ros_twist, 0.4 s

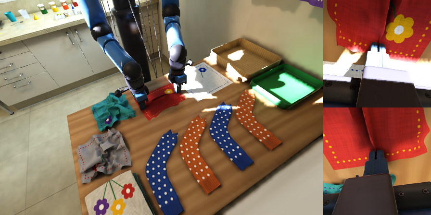R 482 -156 13, 0 0 -100, 100 7 0, 2. L 467 57 13, 0 0 -100, -100 -5 0, 2. Base. Camera 992 -231 601, -60 21 -77, 42 90 -8

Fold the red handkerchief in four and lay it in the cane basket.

right_twist: {linear: {x: 0.000, y: -0.001, z: 0.048}, angular: {x: 0.00, y: -0.01, z: 0.02}}
right_gripper: {position: 0.000}
left_twist: {linear: {x: 0.000, y: 0.004, z: 0.048}, angular: {x: 0.00, y: -0.01, z: 0.07}}
left_gripper: {position: 0.000}
cmd_vel: {linear: {x: 0.000, y: 0.000}, angular: {z: 0.000}}
